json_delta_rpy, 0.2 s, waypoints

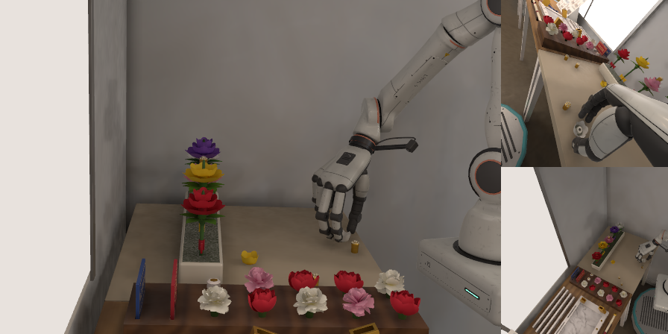R 316 -219 31, 0 0 -100, 88 47 0, 46, tips 21 33 177, 34 100 178, 9 101 178, -14 57 94, -31 55 84. Base. Camera 1030 1157 553, -32 -92 -24, -95 31 5

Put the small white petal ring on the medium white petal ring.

{"arm": {"position": {"x": 0.2, "y": -0.1, "z": 0.0}, "grip": 0.17, "thumb": {"thumb_x": 0.0, "thumb_y": 12.7, "thumb_z": 0.0}, "index": {"index_x": 0.0, "index_y": -12.7, "index_z": 0.0}, "middle": {"middle_x": 0.0, "middle_y": -12.9, "middle_z": 0.0}, "ring": {"ring_x": -0.1, "ring_y": 0.0, "ring_z": 0.1}, "little": {"little_x": 0.3, "little_y": 0.0, "little_z": 0.0}}, "base": {"forward": -0.5, "left": -0.3, "turn_left": 0.0}}
